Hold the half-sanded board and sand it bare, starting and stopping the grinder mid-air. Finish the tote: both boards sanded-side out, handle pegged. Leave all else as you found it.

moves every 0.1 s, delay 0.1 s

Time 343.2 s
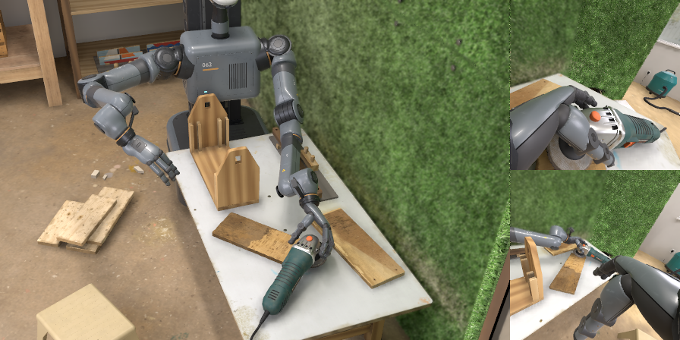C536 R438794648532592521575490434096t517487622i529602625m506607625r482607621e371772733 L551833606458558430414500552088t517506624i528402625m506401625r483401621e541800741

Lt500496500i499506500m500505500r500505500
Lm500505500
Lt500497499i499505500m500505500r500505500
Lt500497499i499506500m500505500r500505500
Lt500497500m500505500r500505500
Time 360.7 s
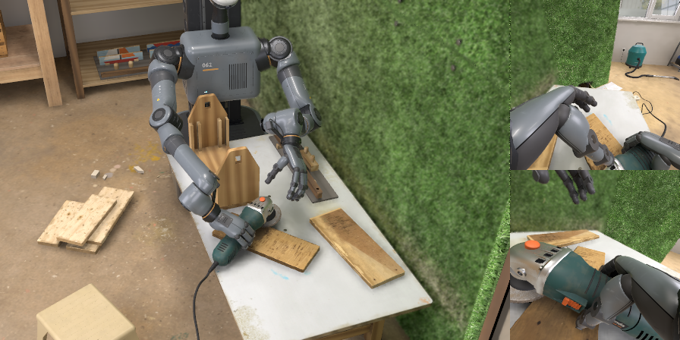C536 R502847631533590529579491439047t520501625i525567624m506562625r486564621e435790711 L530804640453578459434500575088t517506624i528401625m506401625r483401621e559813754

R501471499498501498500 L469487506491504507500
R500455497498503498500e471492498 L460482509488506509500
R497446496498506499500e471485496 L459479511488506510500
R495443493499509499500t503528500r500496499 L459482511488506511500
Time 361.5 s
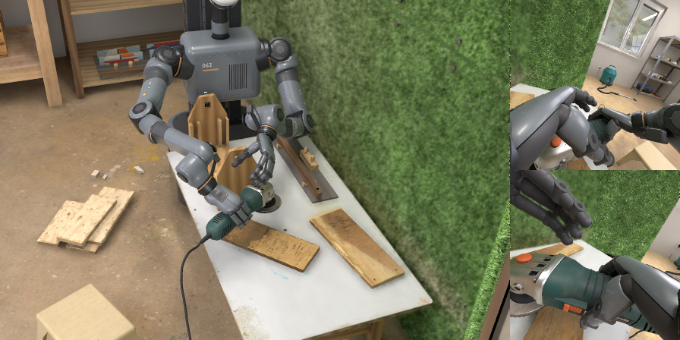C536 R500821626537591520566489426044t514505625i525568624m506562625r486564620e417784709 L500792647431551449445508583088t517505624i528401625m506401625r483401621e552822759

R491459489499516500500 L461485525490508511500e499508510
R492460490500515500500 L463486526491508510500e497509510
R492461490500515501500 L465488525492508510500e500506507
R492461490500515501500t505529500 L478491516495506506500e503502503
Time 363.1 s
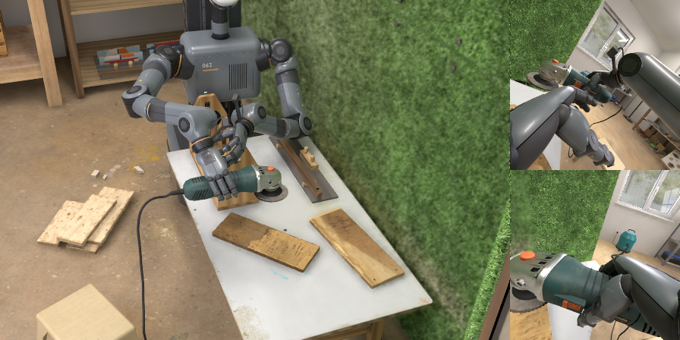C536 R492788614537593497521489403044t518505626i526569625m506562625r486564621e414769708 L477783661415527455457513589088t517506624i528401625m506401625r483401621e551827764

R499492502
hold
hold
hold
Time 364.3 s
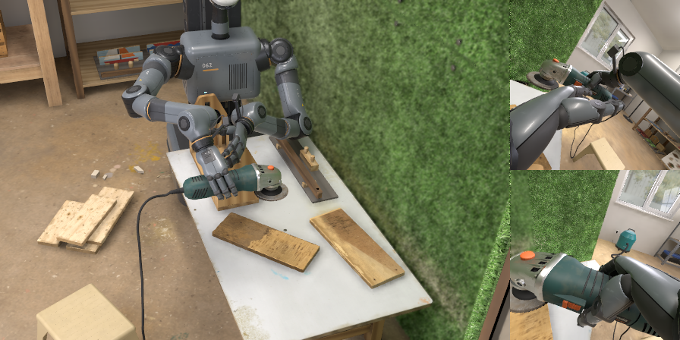C536 R492787614537593497521489403044t518505626i526569625m506562625r486564621e414768708 L477783661415527455457513589057t581440601i532369608m506364616r481378614e551827764

Li501494493m500493493r499492492
Lt492494498
L499497496501499500500
L497495483504497499500i500499499e495488484
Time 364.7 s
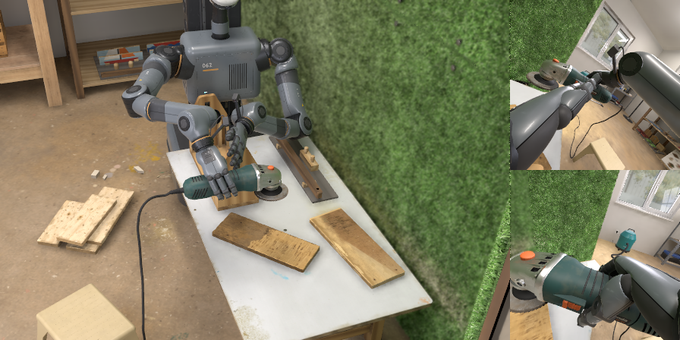C536 R492787614537593497521489403044t518505626i526569625m506562625r486564621e414768708 L477783661415527455457513589028t559398574i533359597m506348602r478356598e551827764

L496494474506496498500e499477474
Rt503527500 L497494474505496498500e503475475
L501495479504497499500e501481483
L503496485e499489490
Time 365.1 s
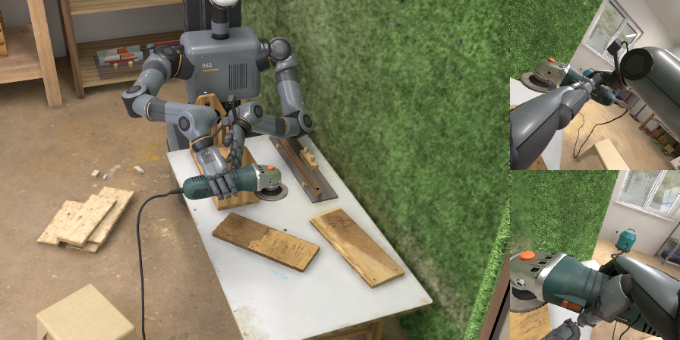C536 R492787614537593497520489403044t518505626i526569625m506562625r486564621e414768708 L476782651417531453453508588029t558397574i533357596m506347601r478356597e551819756

L505496489
L507498492
Rt498529498i498480493m500487494r500495499 L509498494
L510499496
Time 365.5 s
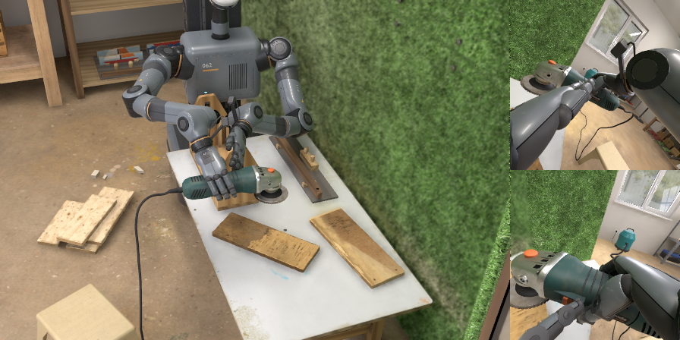C536 R491787613537593498520490403043t521508626i526572625m506563625r486564621e415768708 L478781646418532452451506587026t558397574i533357596m506352606r478356597e551816753

L511500498e503502503
L511500499
L512500499m500490490
L513500499m500488488
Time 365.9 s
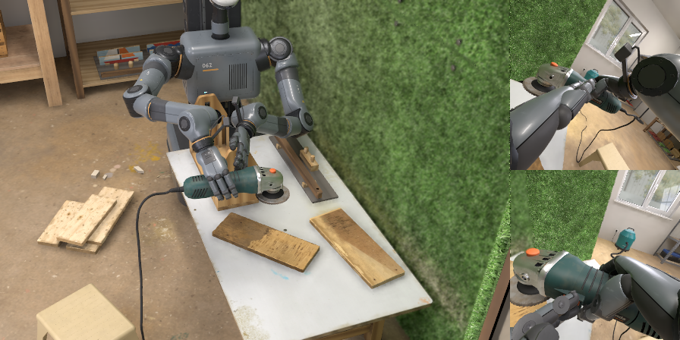C536 R492787613537593498520490402040t522511626i526573625m506564626r486564621e415768708 L481780646418532452452507587024t558397574i533358596m506357611r478356597e551817754

R498493503 L514500499m500486486
L513500499m500484484
L513499498m500483482
L514499497m500482479
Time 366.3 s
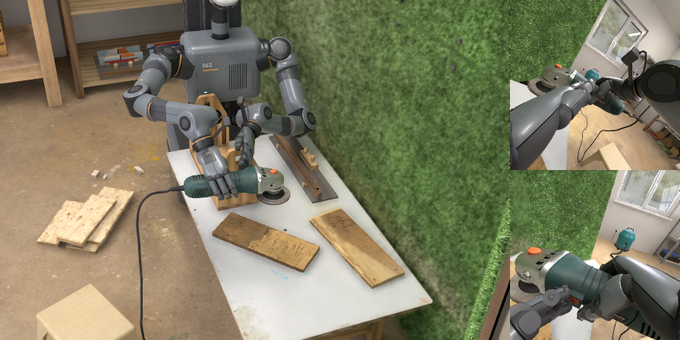C536 R492787613537593498519490402040t523512626i526574625m506564626r486564621e415768708 L485780646418532453453506588023t558397574i533358596m506358612r478356597e554817755

L514499496m500482478
Rt496523498r500496499 Lm500481477
Lm500481476
Lm500481475
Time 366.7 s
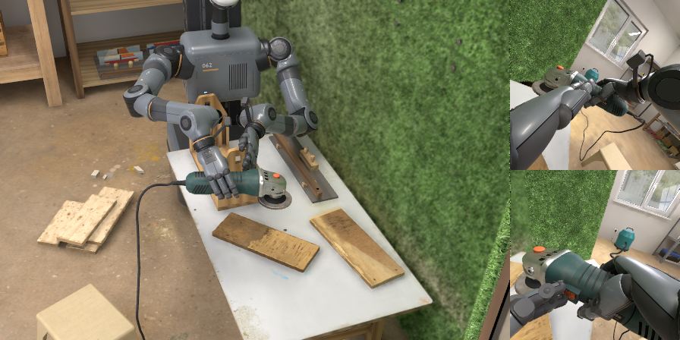C536 R493787613537593497518490402039t524514626i526576625m506563625r486560620e415768708 L487781646417532454453506588024t558397574i533358596m506356611r478356597e556816755

Lm500482475
Lm500482474
Lm500482473
hold
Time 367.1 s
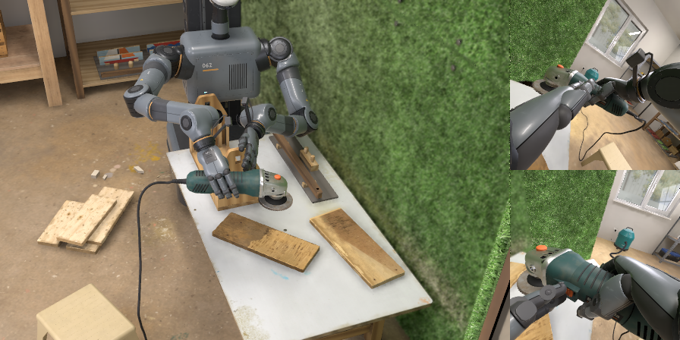C536 R493787613537593497518490402039t525515627i526577625m506563625r486559620e415768708 L487781646417532454454506588027t558397574i533358596m506351607r478356597e556816755

hold
Lm500484474
Lm500484473
hold
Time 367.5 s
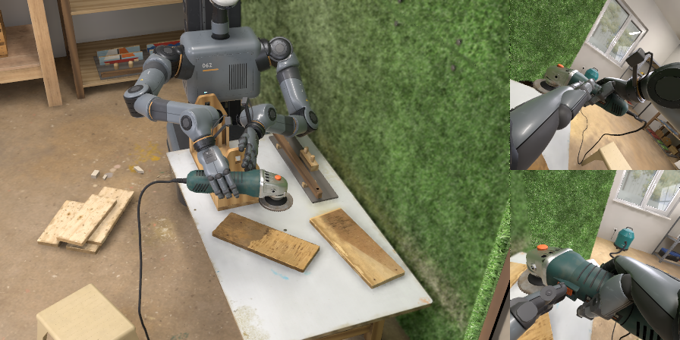C536 R493787613537593497518490402038t525515627i526578625m506563625r486559620e415768708 L487781646417532454454506588028t558397574i533358596m506349604r478356597e556816755

Lm500485474
Lm500486476
Lm500487477
hold
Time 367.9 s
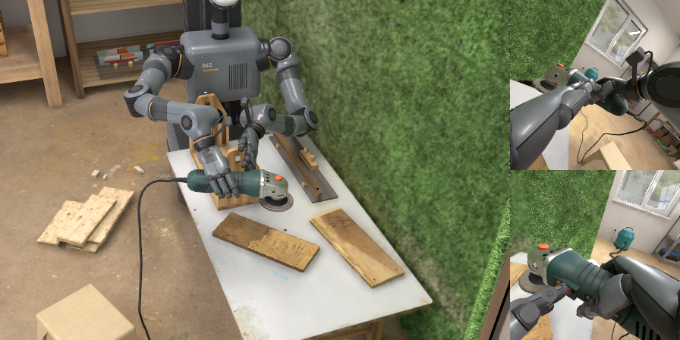C536 R493786613537593497518490402038t525515627i526578625m506562625r486558620e416768708 L487781646417532455454506589029t558397574i533358596m506346601r478356597e556816755

hold
Lm500487478
hold
Lm500488479
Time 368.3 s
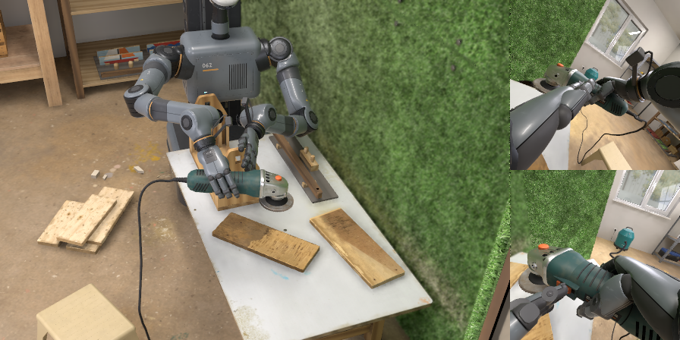C536 R493786613537593497518490402038t525515627i526578625m506562625r486558620e416768708 L487781646417532455454506589029t558397574i533358596m506346601r478356597e556816755

Lm500489481
Lm500488480
Lm500489481
Lm500490482
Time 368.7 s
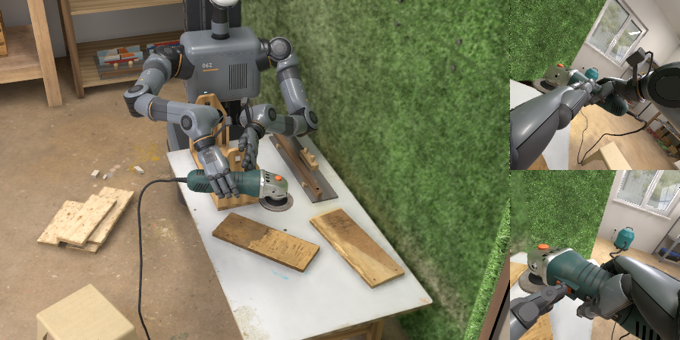C536 R493786613537593497518490402038t525515627i526578625m506562625r486558620e416768708 L487781646417532454454506588029t558397574i533358596m506347602r478356597e556816755

Lm500490482
Lm500490483
Lm500490483
Lm500490483
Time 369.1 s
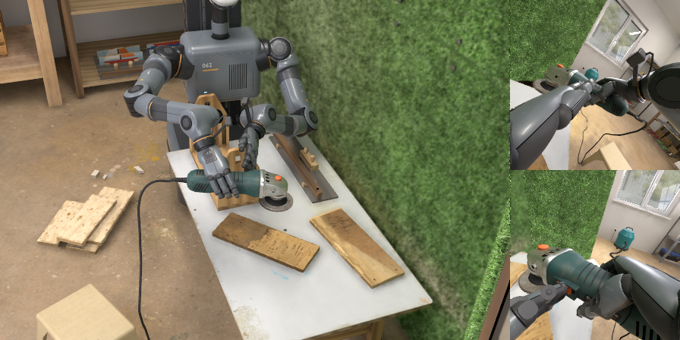C536 R493787613537593497518490402038t525515627i526578625m506562625r486558620e415768708 L487781646417532454454506588028t558397574i533358596m506349604r478356597e556816755

Lm500490482
hold
L507499499m500489482
L509498498m500488482
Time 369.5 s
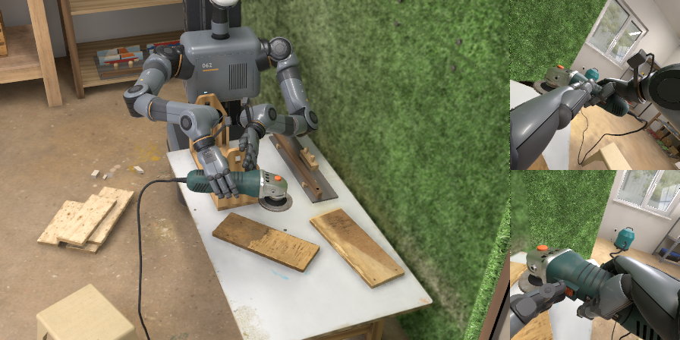C536 R493787614537593497518490402038t524515627i526578625m506562625r486558620e415768708 L487781646417532454453506588026t558397574i533358596m506353605r478356597e556816755

L511498498m500485480
L512499498m500485482
L511499498m500482479
Lm500482481
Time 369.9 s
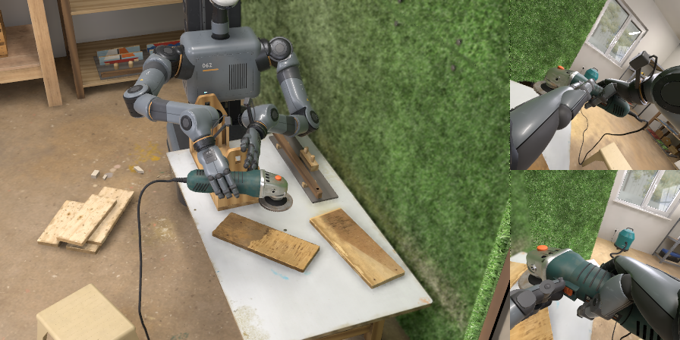C536 R493787614537593497519490402038t524515627i526578625m506562625r486558620e415768708 L489781645417532455454506589025t558397574i533358596m506355604r478356597e557816755

Lm500481478
Lm500482480
Lm500481479
hold
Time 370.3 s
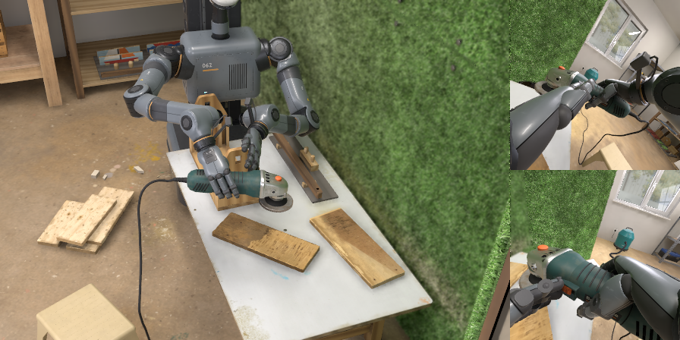C536 R493787613537593497518490402038t525515627i526578625m506562625r486558620e415768708 L489781645417532455454506589025t558397574i533358596m506355605r478356597e557816755

Lm500481478
Lm500483478
Lm500482476
Lm500481472
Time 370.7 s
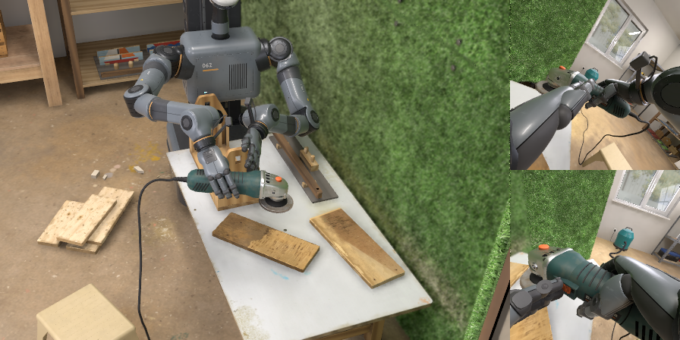C536 R493787613537593497517490402038t525515627i526578625m506562625r486558620e415768708 L489781645417532455454506589026t558397574i533358596m506352607r478356597e557816755

Lm500481471
Lm500481473
Lm500481472
Lm500482472
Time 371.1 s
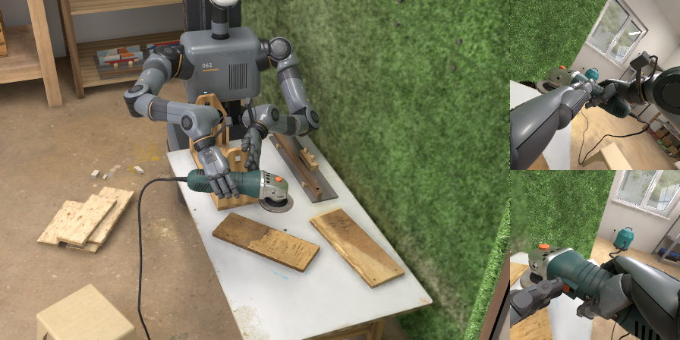C536 R493787613537593497517490402038t525516627i526579625m506562625r486558619e415768708 L489781645417532455454506589027t558397574i533358596m506350604r478356597e557816755

Lm500483471
hold
hold
hold
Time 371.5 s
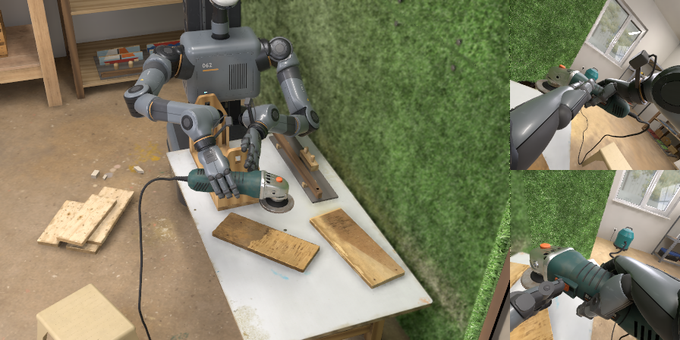C536 R493787613537593497517490402038t526516627i526579625m506562625r486558619e416768708 L489781645417532455454506589029t558397574i533358596m506347602r478356597e557816755

Lm500485474
hold
hold
Lm500484471
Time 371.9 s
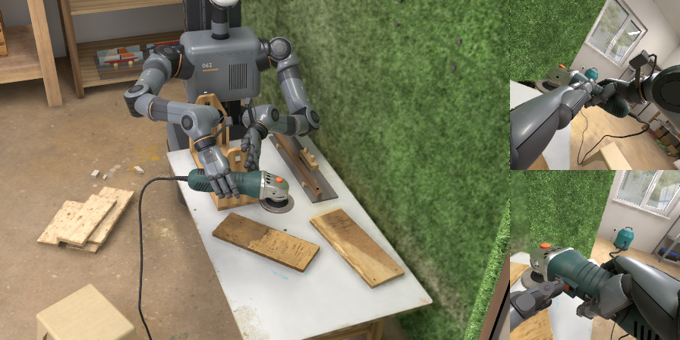C536 R493787613536593497517490402038t526516627i526579625m506562625r486558619e416768708 L489781645417532455454506589029t558397574i533358596m506347602r478356597e557816755

Lm500484472
hold
Lm500484472
hold
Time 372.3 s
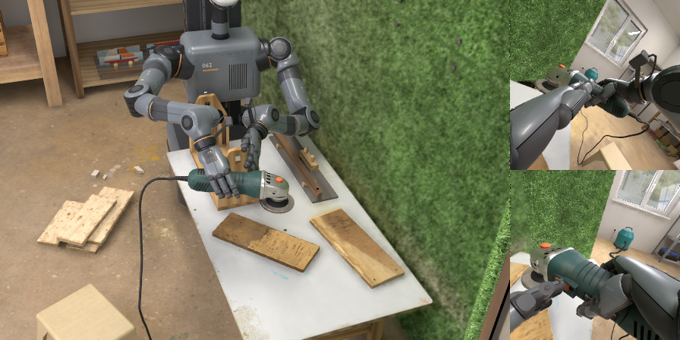C536 R493787613537593497517490402038t526516627i526579625m506562625r486558619e416768708 L489781645417532455454506589029t558397574i533358596m506347601r478356597e557816755

Lm500485473
Lm500485474
L510499498m500484472
L512499497m500483470
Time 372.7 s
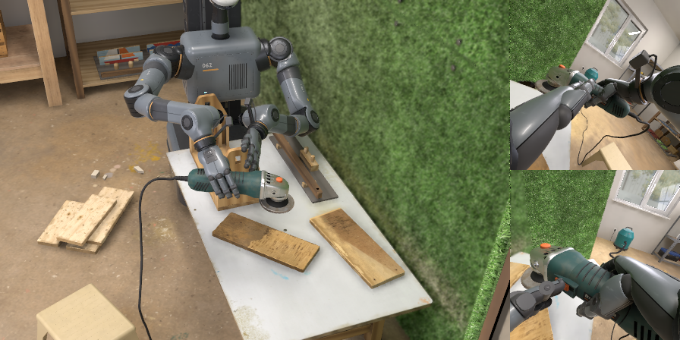C536 R493787613537593497517490402038t526516627i526579625m506562625r486558619e416768708 L489781645417532455454506589029t558397574i533358596m506347600r478356597e557816755

L513499496
L514499496
L514499496
hold
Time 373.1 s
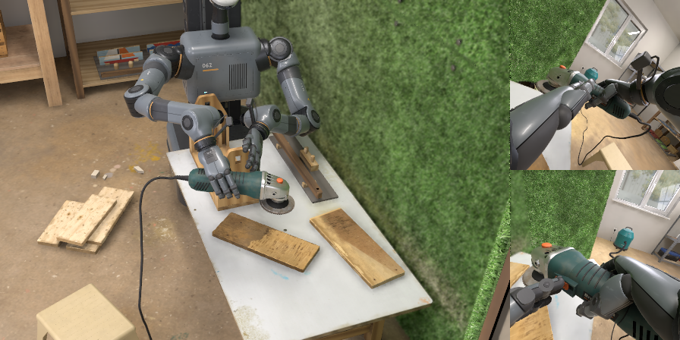C536 R493787613536593497517490402038t526516626i527580625m506562625r486558619e416768708 L490781645416532455455506589028t558397574i533358596m506349601r478356597e558815755

Lm500482470
Lm500482471
Lm500482472
Lm500482473
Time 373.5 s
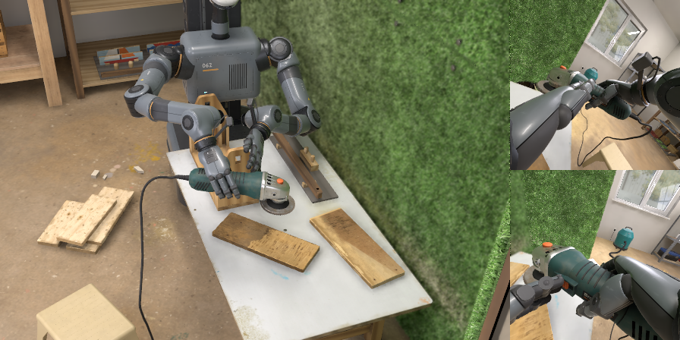C536 R493787613536593497517490402038t527516626i527580625m506562625r486558619e416768708 L491781644416532456455506589028t558397574i533358596m506349602r478356597e558815755

Lm500483475
Lm500485477
Lm500485477
hold
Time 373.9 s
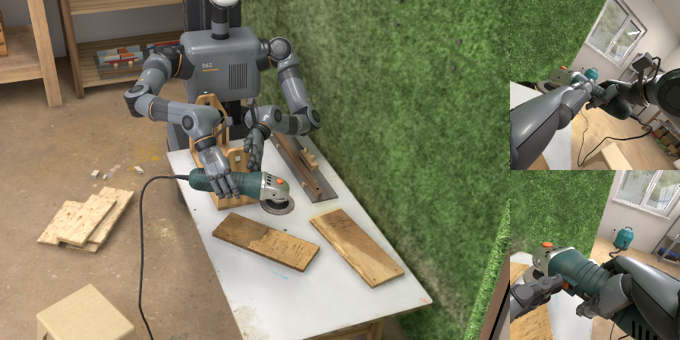C536 R493787613536593497517490402038t527516626i527580625m506562625r486558619e416768708 L491781644416532455455506589027t558397574i533358596m506350604r478356597e558815755

Lm500484476
Lm500484475
Lm500483474
hold
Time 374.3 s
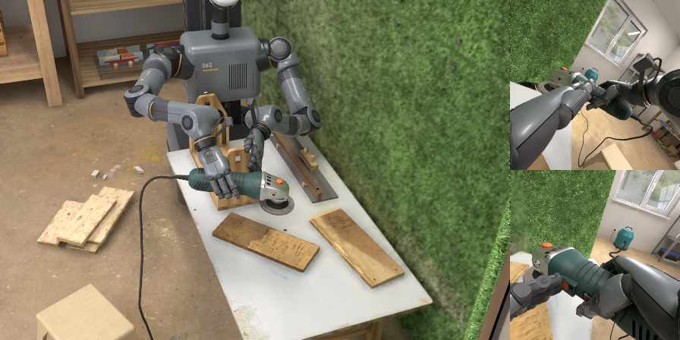C536 R493787613536593497517490402038t526516626i527580625m506562625r486558619e416768708 L491781644417532455454506589027t558397574i533358596m506351607r478356597e558815755

Lm500482473
hold
Lm500482472
Lm500481471
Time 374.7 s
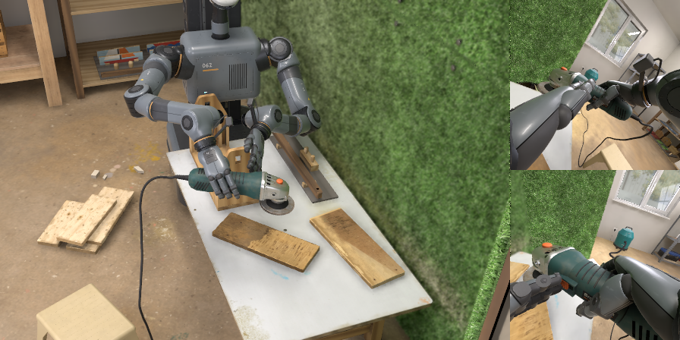C536 R493787613536593497517490402038t526516626i527580625m506562625r486558619e416768708 L491781644417532455454506589027t558397574i533358596m506351606r478356597e558815755

hold
Lm500482470
Lm500481469
hold
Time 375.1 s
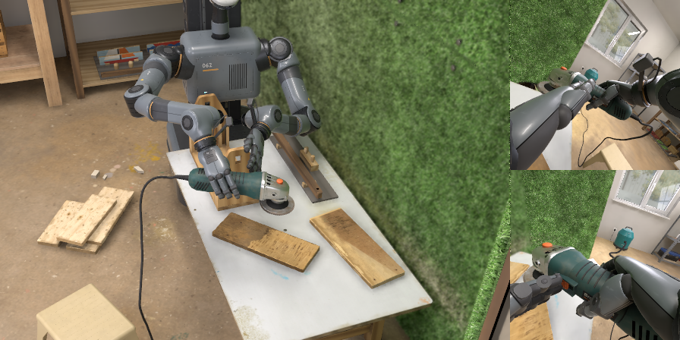C536 R493787613536593497517490402038t526516626i527580625m506562625r486558619e416768708 L491781644417532455455506589027t558397574i533358596m506350606r478356597e558815755

hold
Lm500481468
Lm500481468
Lm500481467
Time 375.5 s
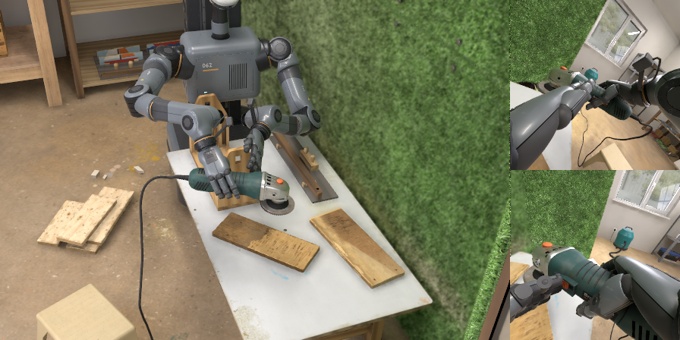C536 R493787613536593497517490402038t527516626i527580625m506562625r486558619e416768708 L491781644416532455455506589027t558397574i533358596m506350605r478356597e558815755

hold
Lm500481468
L509499500
L505499504
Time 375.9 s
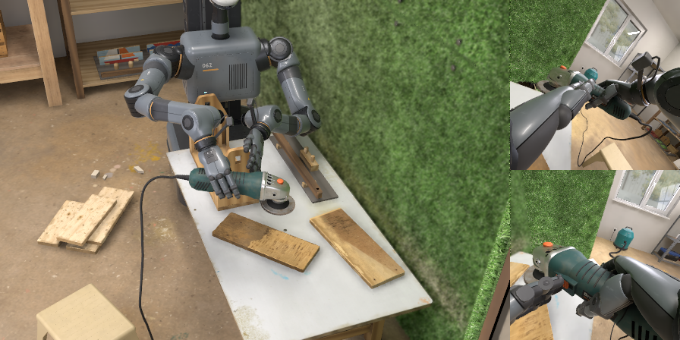C536 R493787613536593497517490402038t527516626i527580625m506562625r486558619e416768708 L491781645416532456455506589028t558397574i533358596m506348603r478356597e558815755

L501498508m500482470
L500497510m500484473
L500497514m500485472e501506506
Rt499522498i498474494m500489495r500499500 L494497522m500503505
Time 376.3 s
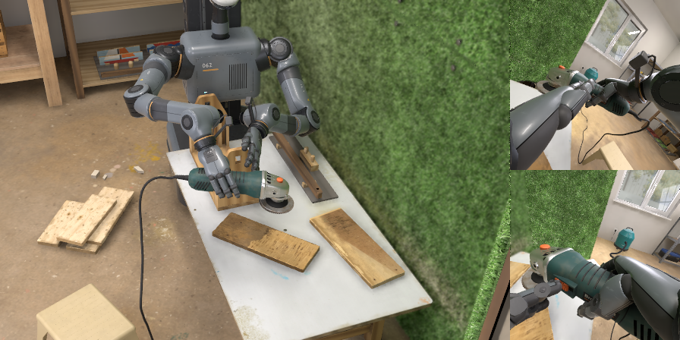C536 R492787614536593497518490402039t521515626i526578625m506562624r486558619e415768708 L490781647417532454454506588035t558397574i533358596m506335582r478356597e558817756

R500492502499498498500t504524498i498477494m500490496 L494497527m500509518
L496497529m500513523
Rt505524498r500501500 L497497525m500510514
L498497514
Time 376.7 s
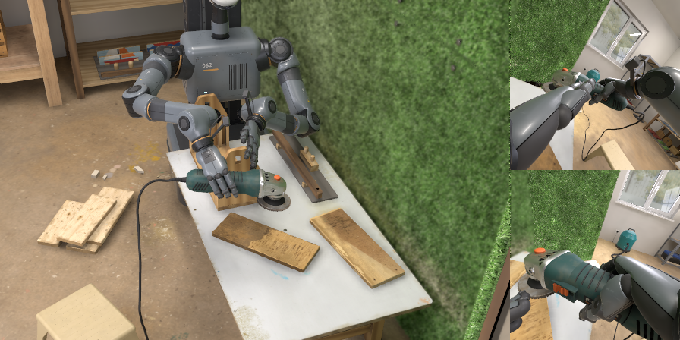C536 R492787614537593498521489403039t520513626i526577625m506561625r486557620e414768708 L488780657418532453452506588032t558397574i533358596m506341594r478356597e558821761

L499498505
Rt504523498i498476494r500498500 Lm500501500
Lm500501500
hold
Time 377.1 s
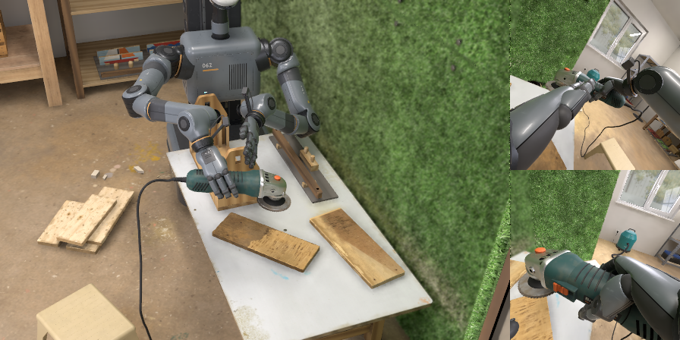C536 R492787614537593498521489403039t521513626i526577625m506561625r486558620e414768708 L488780660418532453452506588027t558397574i533358596m506350605r478356597e558822762

Rt504523498r500502501 Lm500495494
Rr500504501 Lm500494493
hold
Rt504523498r500500499
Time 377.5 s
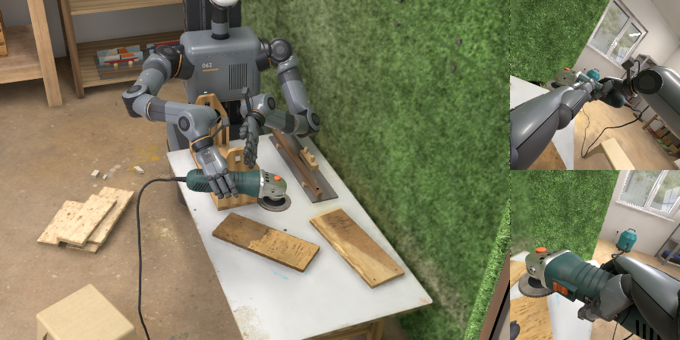C536 R492787614537593498521489403039t522514626i526577625m506561625r486559620e414768708 L488780660418532453452506588027t558397574i533358596m506350606r478356597e558822762

Rt505523498r500497499 Lm500501500
Lm500501500
hold
Lm500495494
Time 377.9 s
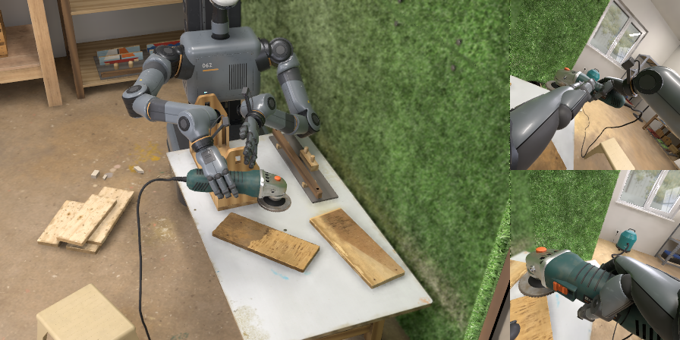C536 R492787614537593498521489403039t523513626i526577625m506561624r486558620e414768708 L488780660418532453452506588026t558397574i533358596m506352608r478356597e558822762

hold
Rt504524498r500501500
hold
hold
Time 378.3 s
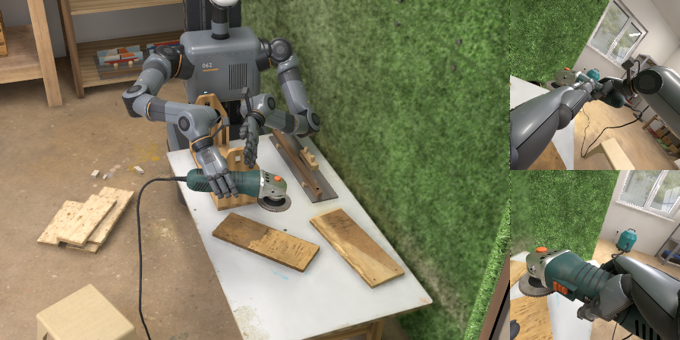C536 R492787614537593498521489403039t523513626i526577625m506560624r486558620e414768708 L488780660418532453452506588027t558397574i533358596m506351606r478356597e558822762

R499493501499501498500r500499500
hold
hold
R499493502500500499500r500501500
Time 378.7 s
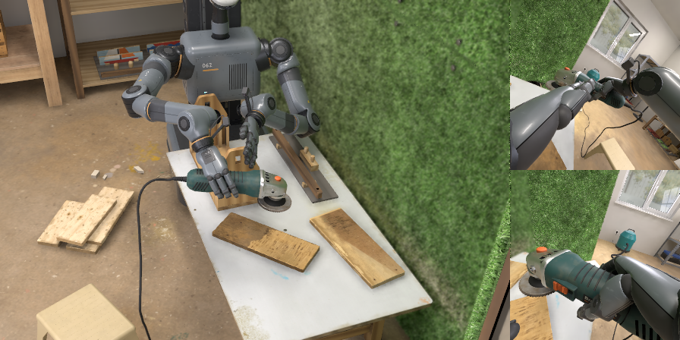C536 R492787614537593497520489403039t523513626i526577625m506560624r486558620e414768708 L488780660418532453452506588027t558397574i533358596m506350606r478356597e558822762

hold
hold
Rt505524498r500499500
hold
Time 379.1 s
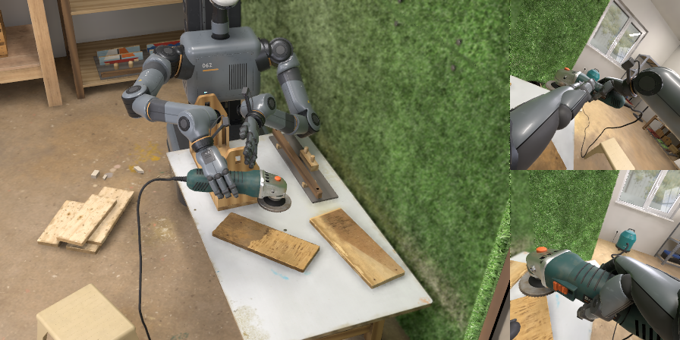C536 R492787614537593498521489403039t523513626i526577625m506560624r486558620e414768708 L488780660418532453452506588027t558397574i533358596m506350606r478356597e558822762

R499493501
hold
Ri498475494r500502501
hold
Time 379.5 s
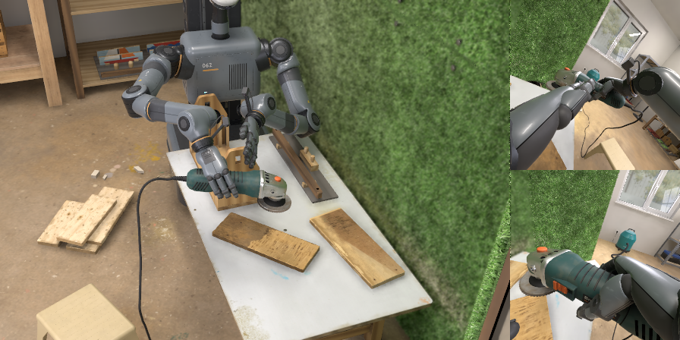C536 R492787614537593498521489403039t524513626i526577625m506560624r486557620e414768708 L488780660418532453452506588027t558397574i533358596m506350606r478356597e558822762

hold
hold
hold
hold
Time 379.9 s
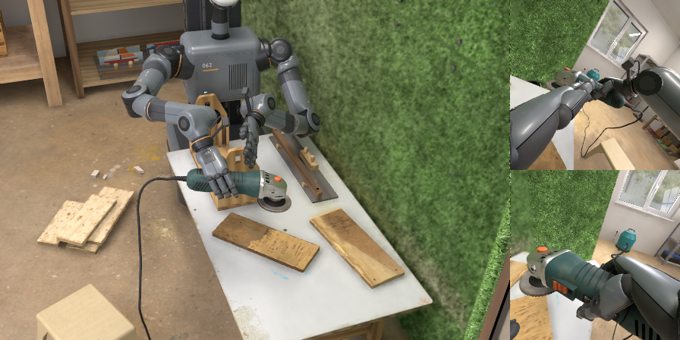C536 R492787614537593498521489403039t525513626i526577625m506560624r486559621e414768708 L488780660418532453452506588027t558397574i533358596m506350606r478356597e558822762

hold
hold
hold
hold
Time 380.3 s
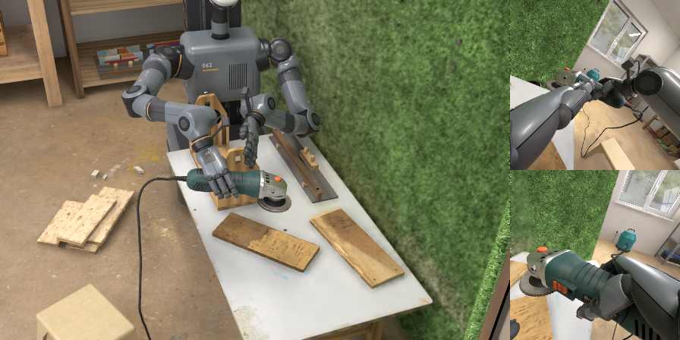C536 R492787614537593498521489403039t525513626i526577625m506560624r486559621e414768708 L488780660418532453452506588027t558397574i533358596m506350606r478356597e558822762

R487510510500497499500
R476527518500493499500 L500500500500500499500
R468537521500491500500t501523499e458520514 L503506491504500494500
R470535522500491499500e460515516 L507513481509499488500
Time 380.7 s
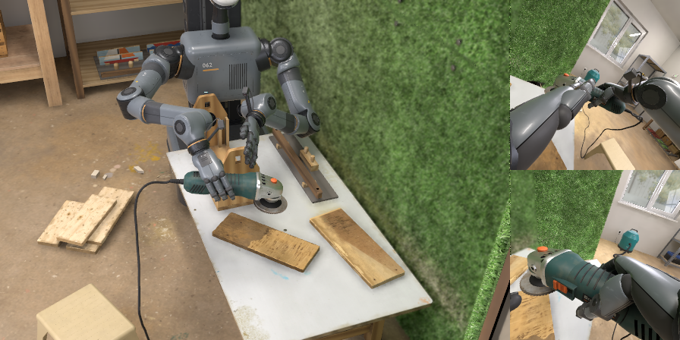C536 R488793617537593499525489404039t525514626i526577625m506560624r486559621e407772710 L488780660418533453452506588027t558397574i533358596m506350606r478356597e559822762

R472531522500491499500e465511516 L509515477511499486500
R474531521500492500500 L509517477511499485500
R475529520500492500500 L510517477511499485500
R476528521500492500500 L511517478511499485500
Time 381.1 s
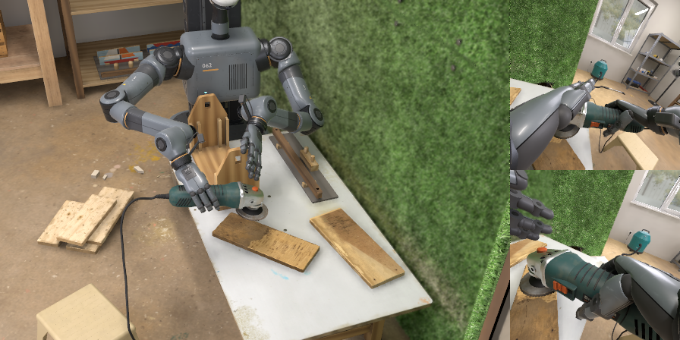C536 R475810626535593503538489408041t525512627i526578625m506561625r486559621e391779717 L491788651427554459452502588027t558397574i533358596m506350606r478356597e561813754

R476527520499492500500 L514519481511501485500
R478525518499493500500 L517522485510503485500
R486513511500496500500 L521523488510504485500e504479491
R495500504 L523524490510505485500
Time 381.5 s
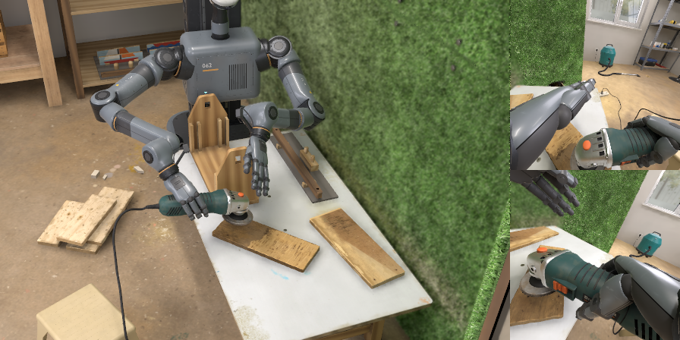C536 R465825635533594506549488413041t525512627i526578625m506561625r486559621e382783724 L498798642441575471454498589027t558397574i533358596m506350606r478356597e560803748

Rt495525498i498473493m500490495 L527525493509506485500
L528527497509508486500
L530527499508509487500
R500494501501500498500 L531528501508509487500
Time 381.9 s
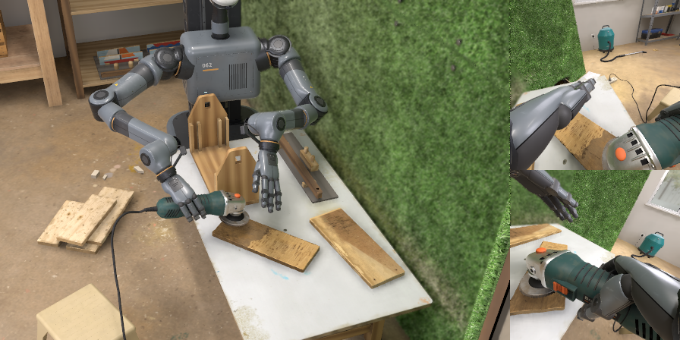C536 R464826636532594506550489414040t521512627i526577625m506561625r486559621e381783725 L510810640457589488461494592027t558397574i533358596m506350606r478356597e562796745

Rt501524498i498474493m500489495 L531528502508510487500
L532528503509511487500
Rt503525498r500499499 L533529504509511487500
L533529504508510487500
